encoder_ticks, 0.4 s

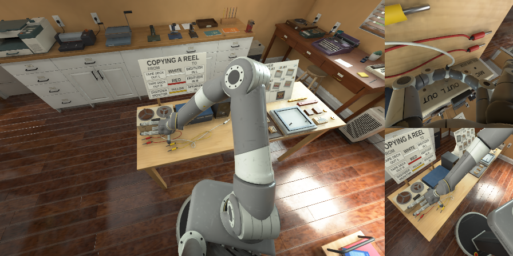R joints -11 48 36 116 25 -11 -99, 472 470 40, 21 56 -80, -37 80 47, 6, tips 0 -19 158, 30 123 159, 0 10 161, -30 126 155. Torso joints 773. Camera 11 169 811, 56 10 -82, 17 -98 0
1926,2591,2461,3372,2330,1925,927,6,0,-19,158,30,123,159,0,10,161,-30,126,155,773

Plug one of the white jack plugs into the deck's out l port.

1907,2595,2440,3340,2333,1950,927,0,0,-1,147,30,122,159,0,-17,141,-30,126,155,773
